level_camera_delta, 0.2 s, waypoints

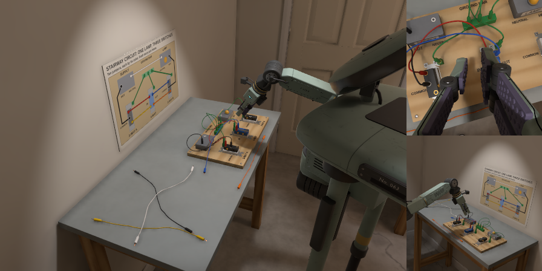R 149 650 1211, -41 84 34, 64 0 77, 17. Base. Camera 823, -1 54 84, 100 2 0

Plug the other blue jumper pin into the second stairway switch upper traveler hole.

R465497458492520492500
